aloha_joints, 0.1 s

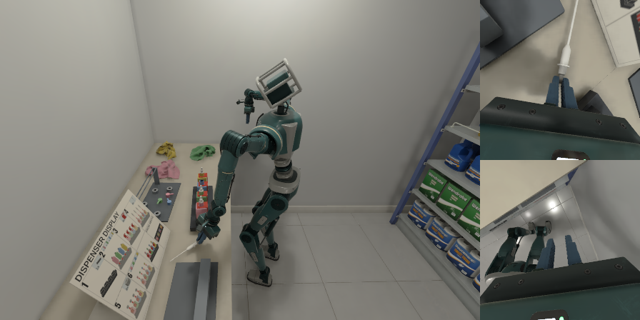R joints 126 80 -109 126 -76 100 35, 333 -332 282, 0 0 -100, 18 -98 0, 22. L joints -12 118 -68 112 -47 -15 34, 207 597 35, 36 21 -91, 88 -40 26, 6. Torso joints 441. Base. Camera -207 1205 883, 31 -81 -50, -93 -38 4
[-0.202, 2.051, -1.187, 1.949, -0.814, -0.258, 0.601, 0.06, 2.192, 1.398, -1.895, 2.192, -1.319, 1.739, 0.619, 0.20, 0.441, 0.000, 0.000, 0.000]

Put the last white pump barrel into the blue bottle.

[0.040, 2.116, -1.319, 1.984, -0.931, -0.132, 0.698, 0.00, 2.192, 1.397, -1.895, 2.193, -1.318, 1.739, 0.621, 0.20, 0.441, 0.000, 0.000, 0.000]
